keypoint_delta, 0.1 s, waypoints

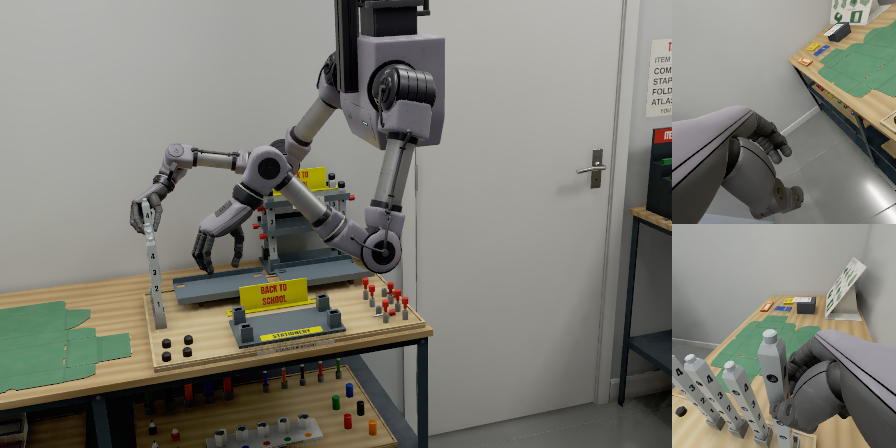R -554 668 2089, 20 77 -61, -96 3 -28, 13, tips 15 33 124, 22 60 125, 5 61 125, -11 40 60, -27 38 55. L -253 553 1477, 0 100 0, 96 0 28, 38, tips 15 -21 124, 23 -73 125, 5 -73 125, -13 -74 122, -34 -74 109. Base. Camera 1738, -1 31 95, 100 4 0

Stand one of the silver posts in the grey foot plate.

R511492498484501496509499502t505536483i498481492m500482491r500500498l500500499 L500500499505500503496500501t500501500i500500500m500500500r500500500l500500500 B500500500
